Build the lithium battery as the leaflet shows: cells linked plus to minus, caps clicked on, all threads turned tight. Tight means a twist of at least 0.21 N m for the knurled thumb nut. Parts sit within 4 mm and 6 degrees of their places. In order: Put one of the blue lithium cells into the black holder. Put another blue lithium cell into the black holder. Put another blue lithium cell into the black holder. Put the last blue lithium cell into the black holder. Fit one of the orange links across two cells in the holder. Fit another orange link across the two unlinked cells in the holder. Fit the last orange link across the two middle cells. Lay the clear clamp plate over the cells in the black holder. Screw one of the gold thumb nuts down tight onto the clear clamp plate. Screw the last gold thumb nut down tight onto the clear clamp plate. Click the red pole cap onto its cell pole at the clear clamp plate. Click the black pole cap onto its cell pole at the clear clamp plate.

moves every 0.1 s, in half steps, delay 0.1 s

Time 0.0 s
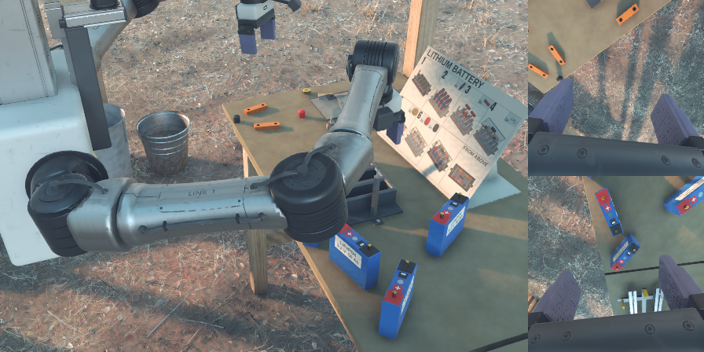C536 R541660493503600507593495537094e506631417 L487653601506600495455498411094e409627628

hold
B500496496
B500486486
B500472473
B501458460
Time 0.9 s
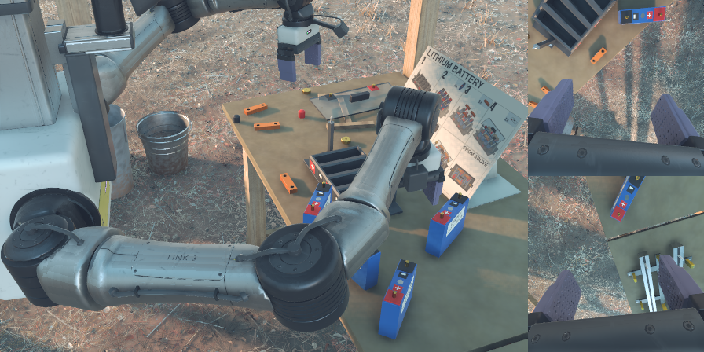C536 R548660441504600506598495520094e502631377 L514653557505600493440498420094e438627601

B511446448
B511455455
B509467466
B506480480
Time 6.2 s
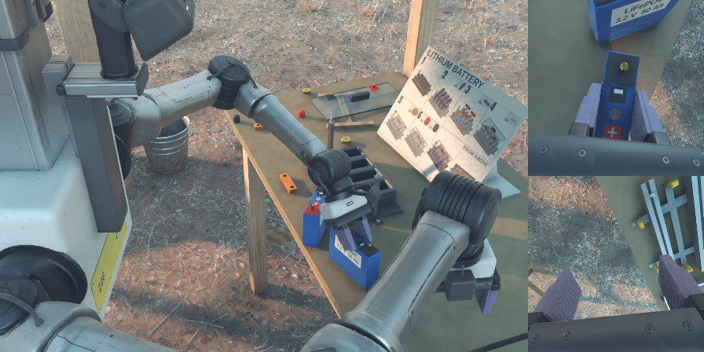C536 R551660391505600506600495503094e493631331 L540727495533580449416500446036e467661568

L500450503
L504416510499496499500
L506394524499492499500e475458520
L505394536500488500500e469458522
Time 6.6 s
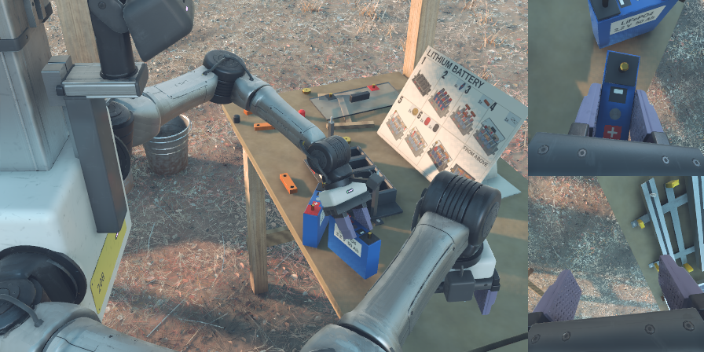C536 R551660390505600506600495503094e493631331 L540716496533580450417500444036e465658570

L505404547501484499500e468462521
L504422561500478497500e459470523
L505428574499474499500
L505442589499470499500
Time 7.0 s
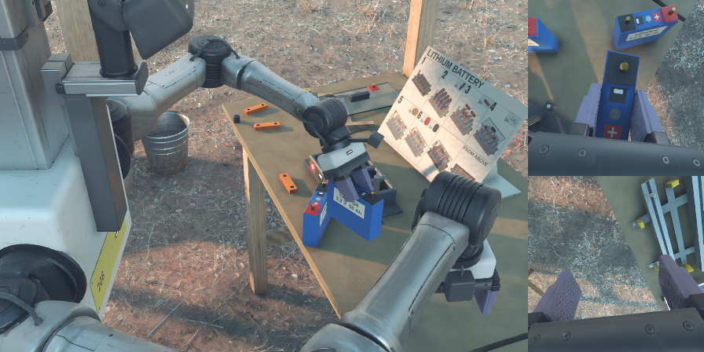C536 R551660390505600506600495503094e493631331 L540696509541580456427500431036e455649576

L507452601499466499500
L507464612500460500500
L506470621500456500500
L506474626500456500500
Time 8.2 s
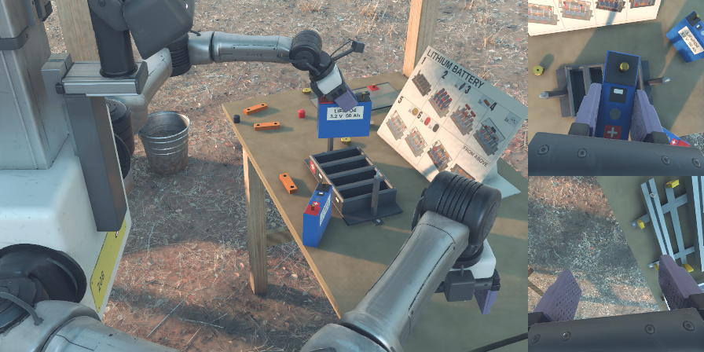C536 R551660390505600506600495503094e493631331 L543684582560580505508500400036e434647583

L502534577500474500500
L504550561500478500500e510502499
L503564548500482500500e514506498
L501576534500488500500e517508498
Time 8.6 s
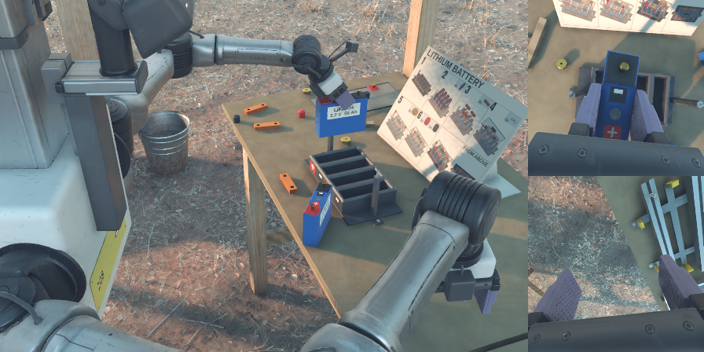C536 R551659390505600506600495503094e493631331 L543693597558580516526500404036e435648583

L500584521501494501500
L500568508
L500550500
L501522499500500500500
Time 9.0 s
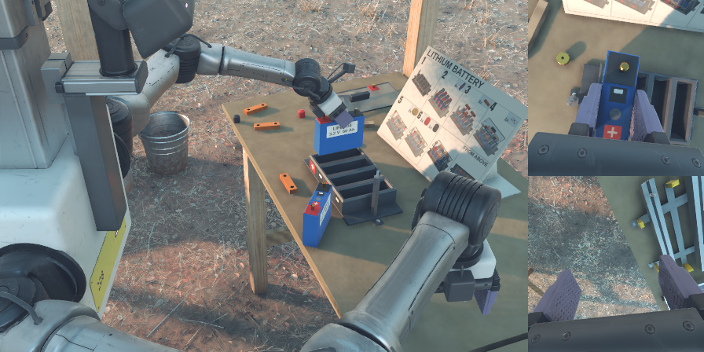C536 R551660390505600505600495503094e493631331 L543711601558580519531500405036e439651582

hold
hold
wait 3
L503494503
hold
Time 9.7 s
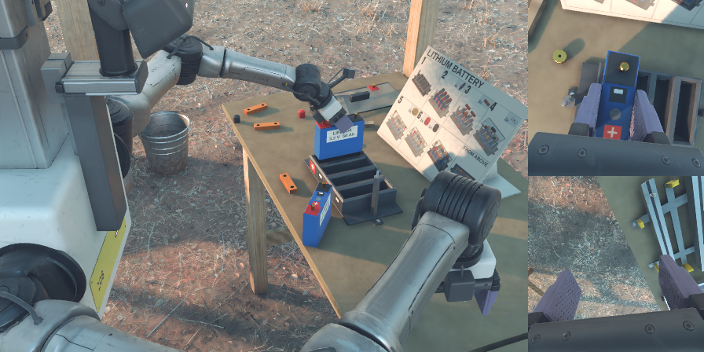C536 R551660390505600506600495503094e493631331 L543712601557580519531500405036e439651582

L500492503
hold
hold
L501510501
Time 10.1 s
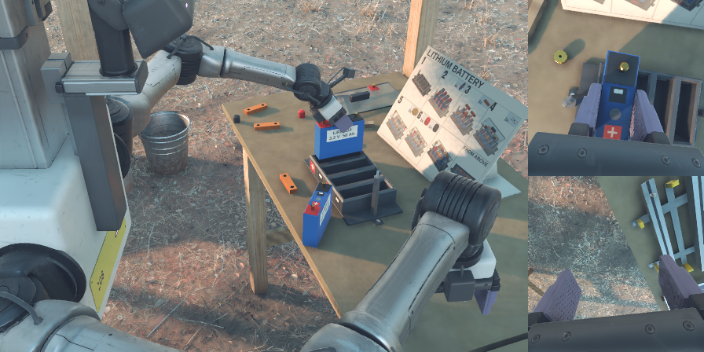C536 R551660390505600506600495503094e493631331 L543712601557580519531500405036e439651582

L503526503501498499500
L501538501
L499538501
L501546501500500500500
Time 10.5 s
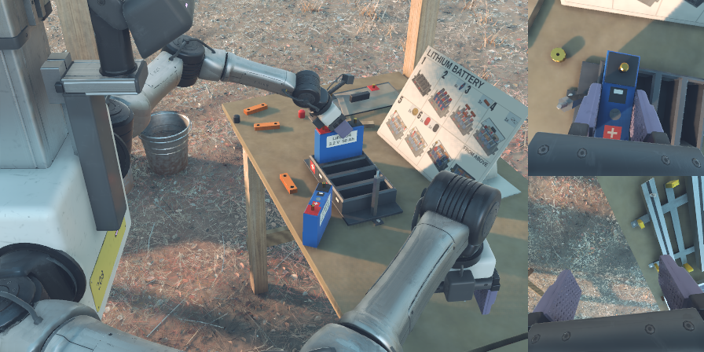C536 R551660390505600506600495503094e493631331 L543720601558579519532500405036e441653581

L501532501
L500514503
hold
hold
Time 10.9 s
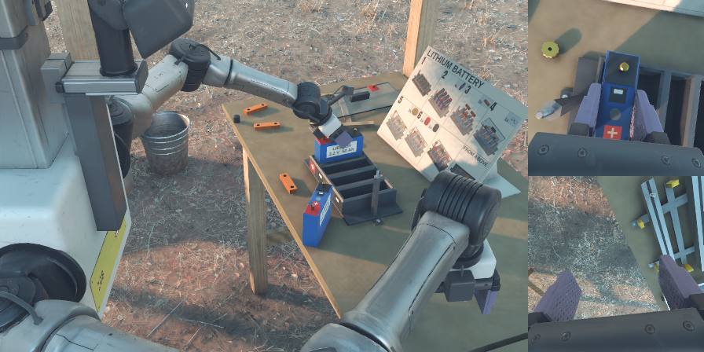C536 R551660390505600506600495503094e493631331 L544725601558579519531500405036e443655581

hold
L501500501500500500510
L501500501500500500507
hold
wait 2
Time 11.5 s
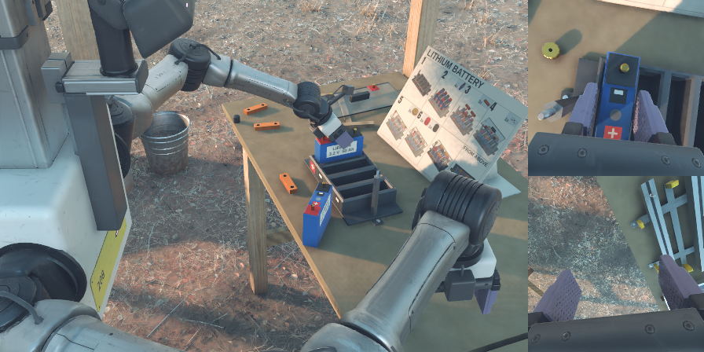C536 R551660391505600506600495503094e493631331 L544724602558579519531500405044e443655581

hold
L499490499
L500468500
L505450493500498500513
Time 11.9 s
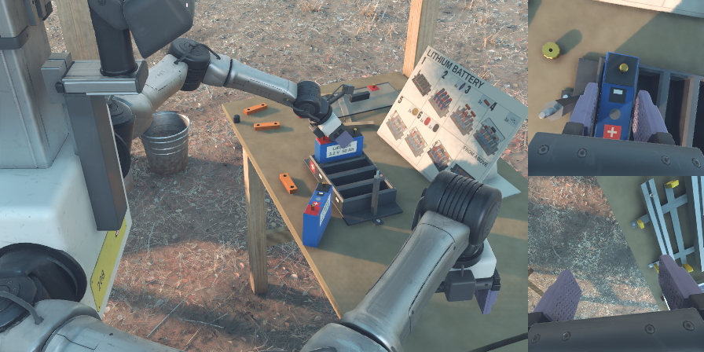C536 R551660390505600506600495503094e493631331 L544722601558579519531500405043e442654581

L514444477501496499500
L529456452500492497500
L545472427500486497500e539494489
L554486411501484499500e556496482
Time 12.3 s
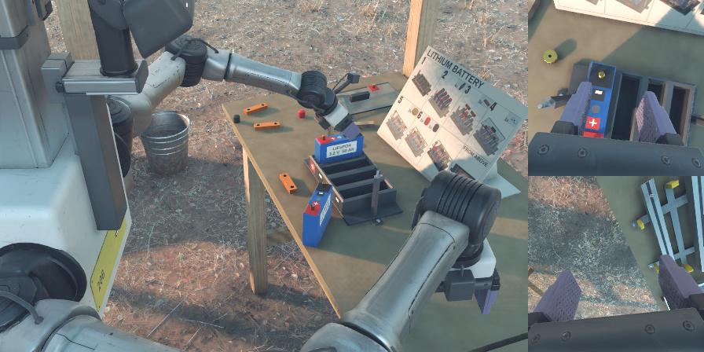C536 R551660391505600506600495503094e493631331 L548713595558578522536500407056e442653581

L559488404500482497500
L559490401500482497500
L558490403502482496500
L558490403503482497500
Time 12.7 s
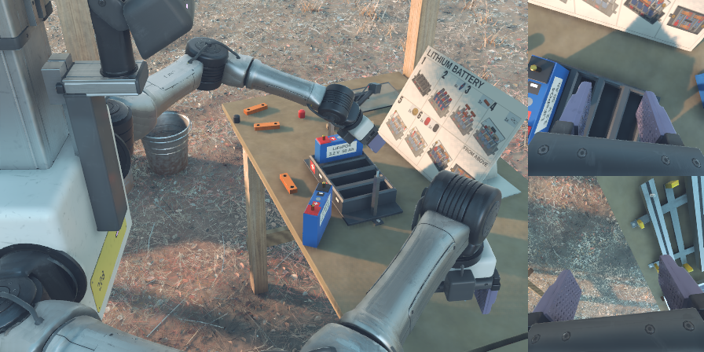C536 R551660391505600506600495503094e493631331 L561710572556577532549500413056e459653574

L558490403501480499500
L559490401501480499500e581502443
L558490403502482496500e583500436
L558488403503482497500
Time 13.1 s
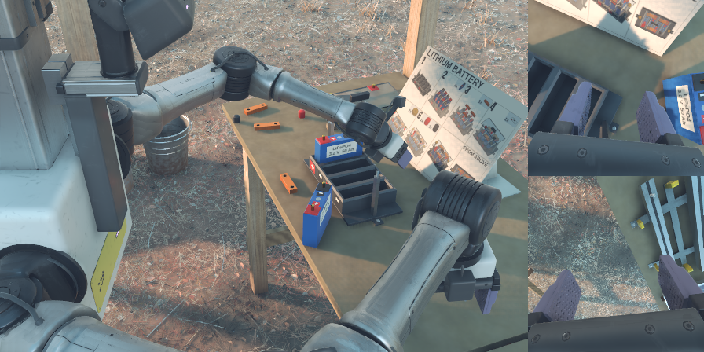C536 R551660391505600506600495503094e493631331 L574708551552575540561500421056e476654562

L558488403503482497500
L559490401503482497500
L558490403503482497500
L552494411501482499500
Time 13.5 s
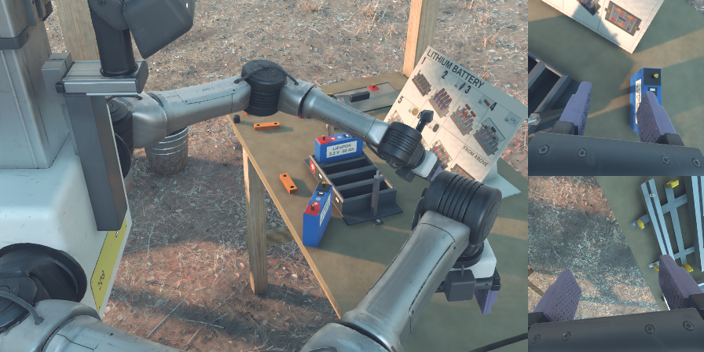C536 R551660391505600506600495503094e493631331 L586706530547573549571501430056e492656543

L544500426501486499500
L530512449501490499500
L516522473
L505524490
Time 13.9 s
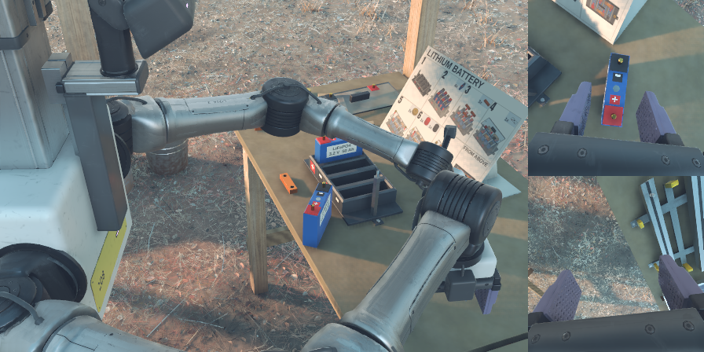C536 R551659390505600506600495503094e493631331 L593707518544573553577501436056e500657530

hold
hold
hold
hold
L500500500
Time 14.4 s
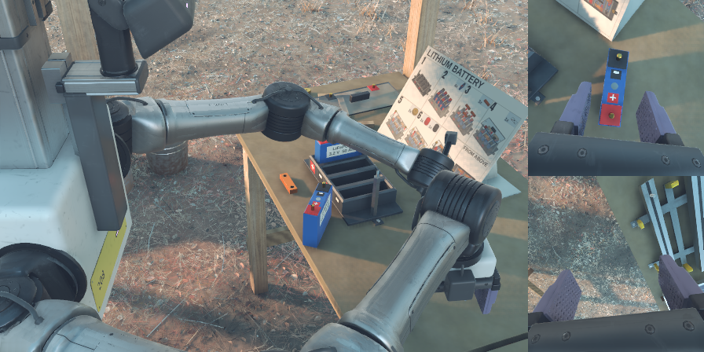C536 R551660391505600506600495503094e493631331 L593709518544573553576500435056e500659528

hold
hold
L499502499
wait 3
L508512509500498500500
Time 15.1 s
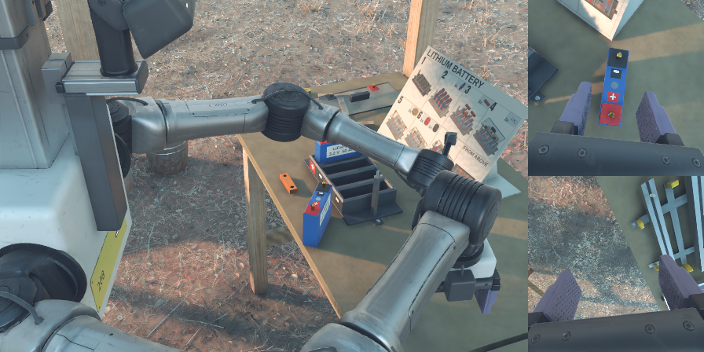C536 R551660391505600506600495503094e493631331 L593710518544573553576500435056e500659528

L515528516
L519540518
L517542519
L517540519
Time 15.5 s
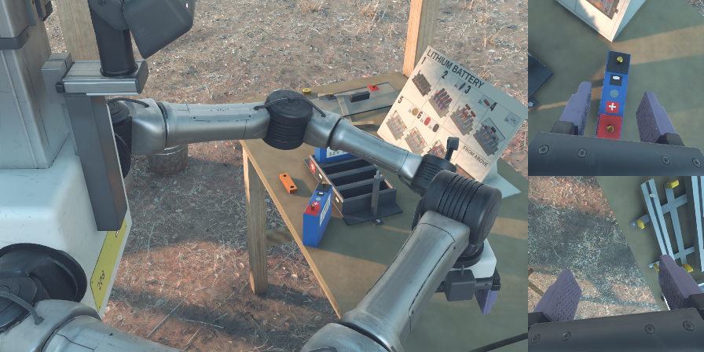C536 R551660390505600506600495503094e493631331 L596717521544573553577501436056e501663523

L516540521
L515534516
L511528512
L505514506
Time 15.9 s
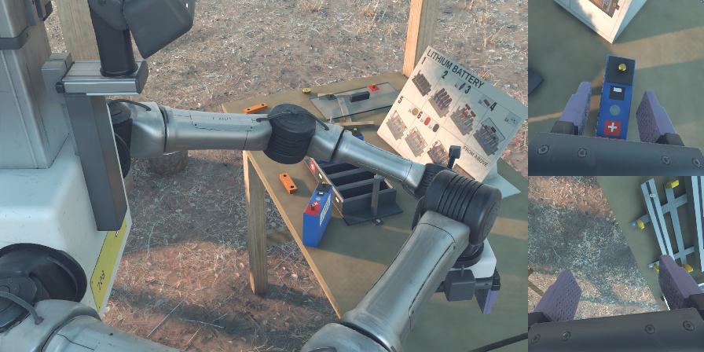C536 R551660391505600506600495503094e493631331 L599724525544573553577501436056e502667519

hold
L501500501
L500500500499500499460
L499500499499500499460
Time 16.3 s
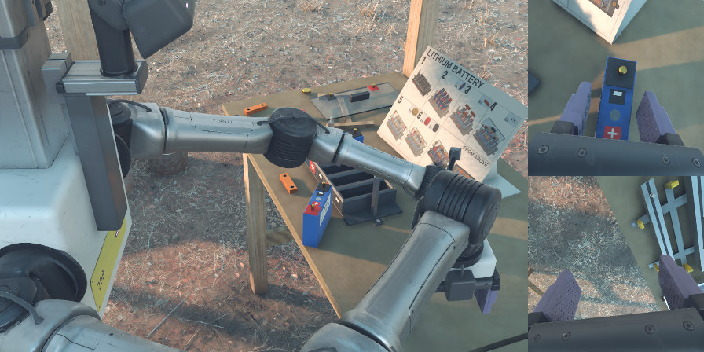C536 R551660391505600506600495503094e493631331 L600725525544573553577500436056e503668517

L500500500500500500460
hold
L500500500500500500460
L500500500500500500461
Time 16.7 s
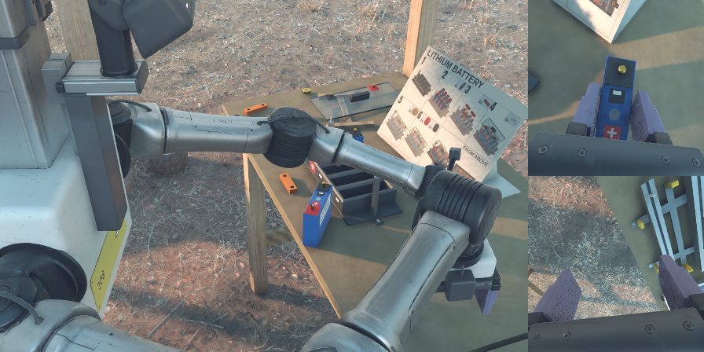C536 R551660391505600506600495503094e493631331 L600725525544573553577500436036e502668517

hold
hold
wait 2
L499478501
L497452503
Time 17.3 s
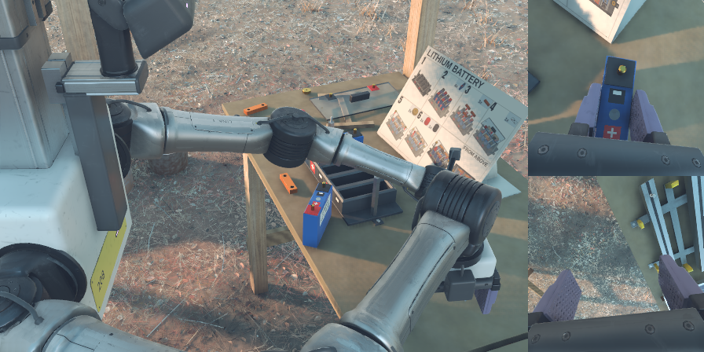C536 R551660391505600506600495503094e493631331 L599725525544573553577500436036e502668518

L497418508
L494394514501504499500
L485392522501508499500e483438571
Re500504500 L476402530499510499500e473442575
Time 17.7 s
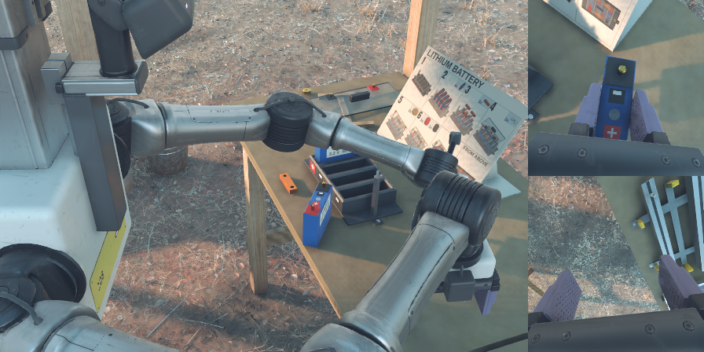C536 R551660390505600506600495503094e493631331 L598712526544573552576501435036e501661526

L467414541499512499500e463450582
L459420547500514497500
L450432558501518499500
L443440565500520500500
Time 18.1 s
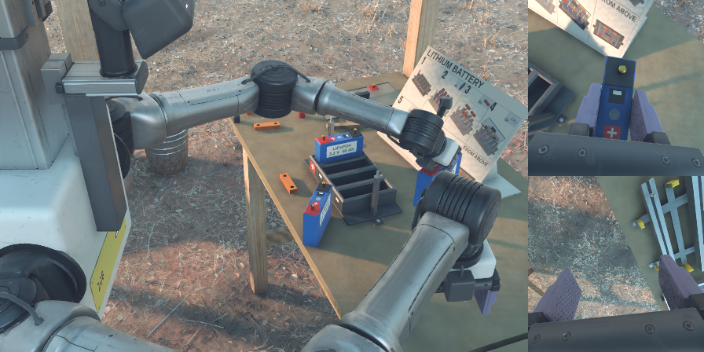C536 R551660390505600506600495503094e493631331 L589693535550573547569500428036e490649548

L434450573500522500500
L428458578500524497500
L425466581500526497500
L426472580500526500500
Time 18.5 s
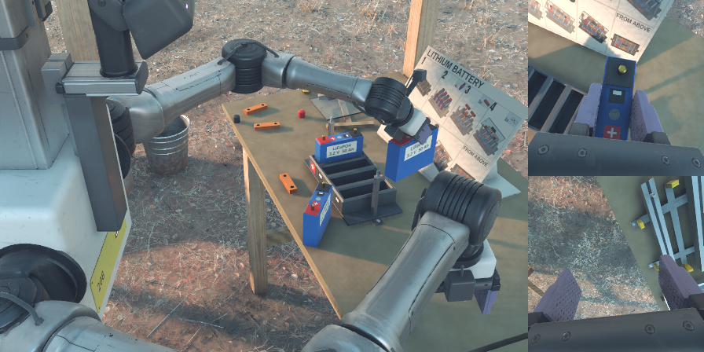C536 R551660390505600506600495503094e493631331 L575685551557573538556500417036e471646567

L434484573500524500500
L441496566501522499500
L447514555501518499500
L453528550500516500500
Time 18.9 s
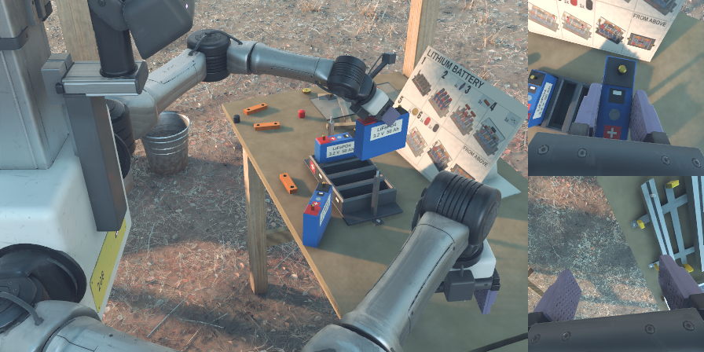C536 R551660390505600506600495503094e493631331 L561684566563573528541500409036e453647577

L463546539500512500500
L471558531500508500500
L481572520500506500500
L486576515500504500500e494508503
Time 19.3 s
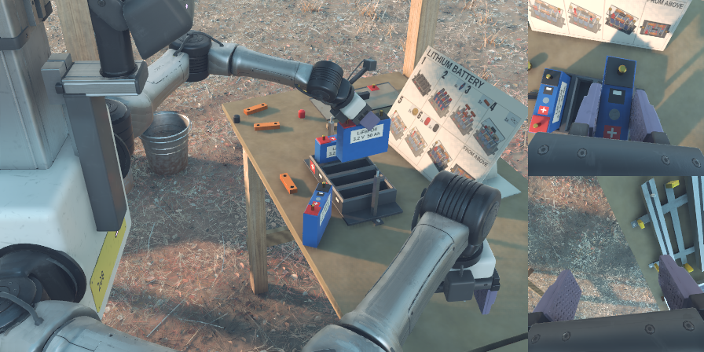C536 R551660390505600506600495503094e493631331 L554694573565573523534500406036e446649580

L493564507
L498544504
L500520500
hold
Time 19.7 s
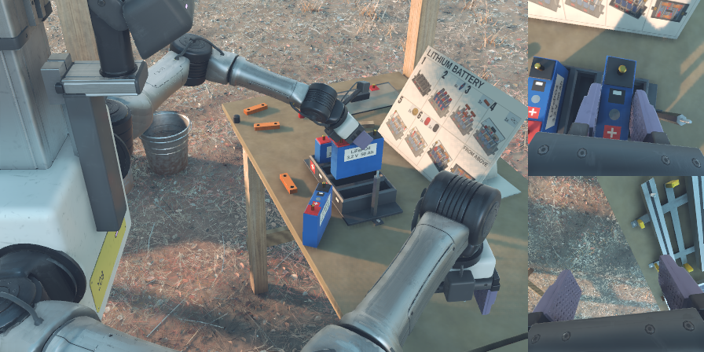C536 R551660390505600506600495503094e493631331 L553710575565572522532500405036e446652580

hold
L500492503500502500500
L501494501
L501494501500500500500
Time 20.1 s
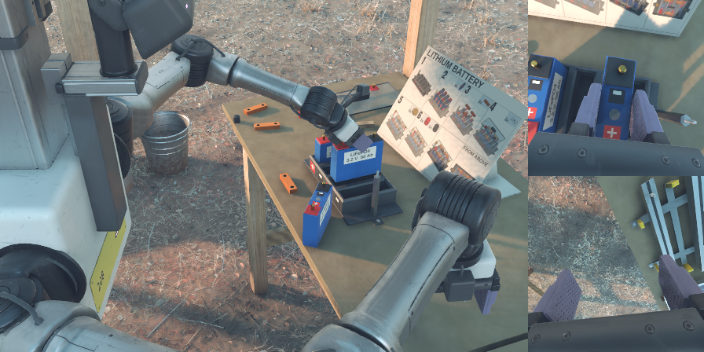C536 R551660390505600506600495503094e493631331 L552710575565573521531500405036e446652580

L501496501
L503506503
L503516503
L501524501
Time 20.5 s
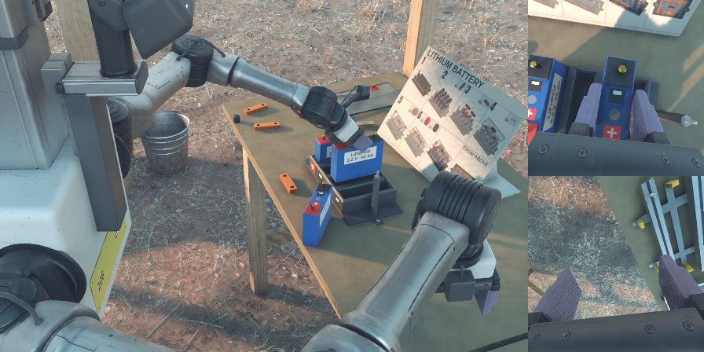C536 R551660390505600506600495503094e493631331 L553711575565573521531500405036e446652580

L500528500
L500530500
L503534500
L501526501
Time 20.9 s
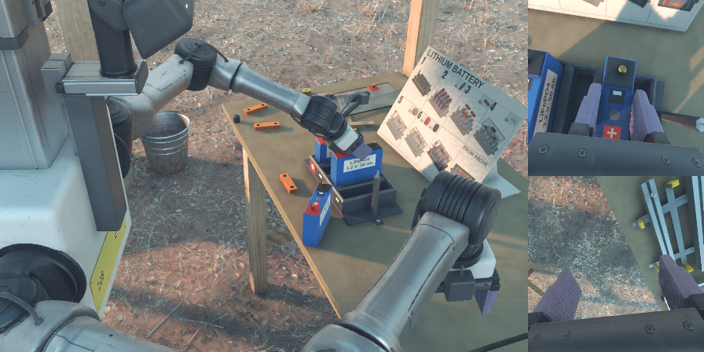C536 R551660390505600506600495503094e493631331 L553719575565573521531500405036e449655579

L499520501
L499508501
hold
hold
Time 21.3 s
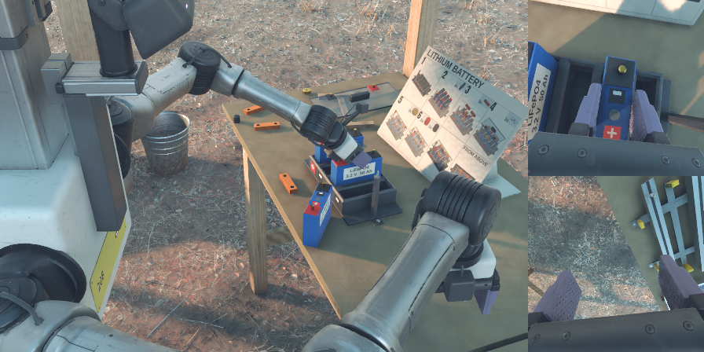C536 R551660390505600506600495503094e493631331 L553723575565573521531500405036e449656578

L501502501500500500510
L501502501500500500507
hold
hold
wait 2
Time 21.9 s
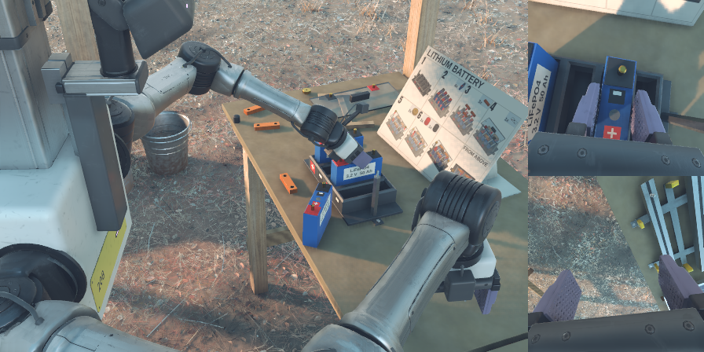C536 R551660391505600506600495503094e493631331 L553723575566572522531500405043e449656578

L499490499
L500468500
L500442500
L500422500
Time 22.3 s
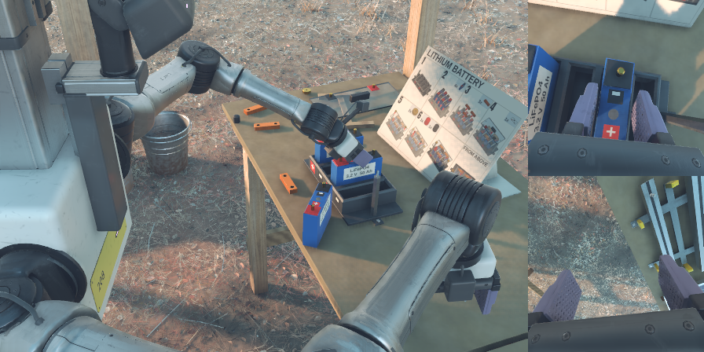C536 R551660390505600506600495503094e493631331 L553720575565572521531500405043e448655579

L499422501
L500438500
L500464500
L501484499
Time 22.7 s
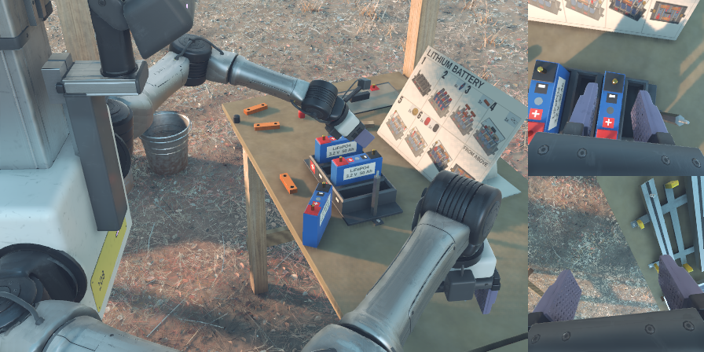C536 R551660391505600506600495503094e493631331 L553704575565573522531500405043e445651580

hold
L500500500
hold
B499502497
B497508489
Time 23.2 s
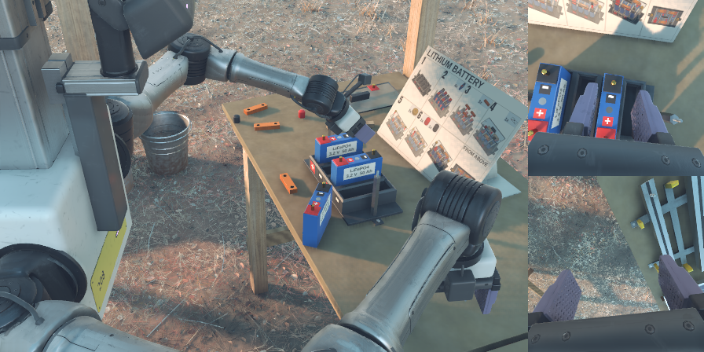C536 R551660391505600506600495503094e493631331 L553703575565573521531500405043e445651580

B494517477
B490526464
B486534453
B482541443
